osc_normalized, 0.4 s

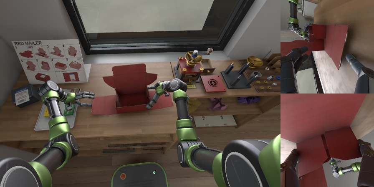R 562 -97 42, -11 75 -65, -98 4 21, 126, tips 0 -82 141, 12 79 143, -12 87 138. L 562 261 64, 2 -91 -42, -1 42 -91, 98, tips 0 58 145, 12 -58 146, -12 -57 147. Base. Camera 102 -7 819, 54 -6 -84, -10 -99 0

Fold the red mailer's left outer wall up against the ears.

[0.000, 0.000, 0.000, 0.000, 0.000, 0.000, -1.00, 0.000, 0.000, 0.000, 0.000, 0.000, 0.000, 0.000, 0.000, 0.000, -0.002, -0.152, -0.005, -0.012, 0.002, 0.000, -0.60, 0.000, 0.000, 0.000, 0.000, 0.000, 0.000, 0.000, 0.000, 0.000, 0.000, 0.000, 0.000]
